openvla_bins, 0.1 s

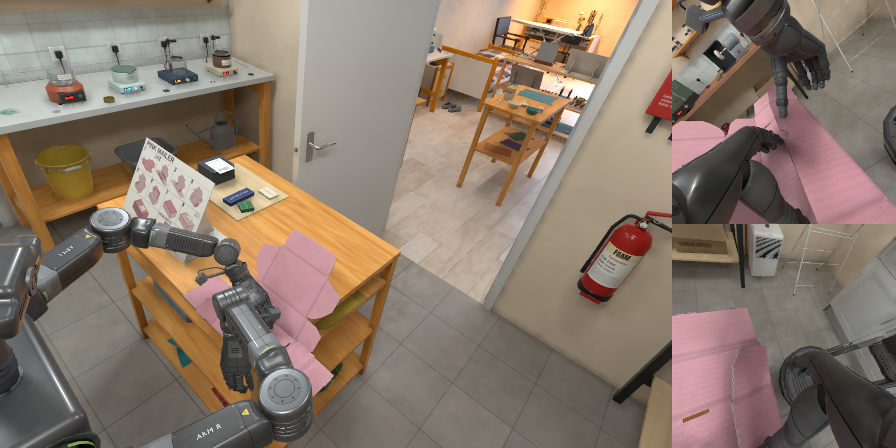R -226 375 1021, 4 50 87, 0 87 -50, 96, tips 17 -19 120, 21 106 124, 4 106 125, -13 107 122, -28 104 102. L -255 286 1140, -7 80 60, -74 -45 50, 96, tips 14 13 122, 21 -105 124, 3 -106 125, -13 -107 122, -28 -104 102. Base. Camera 1807, 11 -79 -60

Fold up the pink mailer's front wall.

128 128 128 128 128 128 251 128 130 129 128 128 128 128 128 128 128 128 128 128 128 128 128 128 128 128 128 128 255 128 128 128 128 128 128 129 128 128 128 128 128 128 128 128 128 128 128
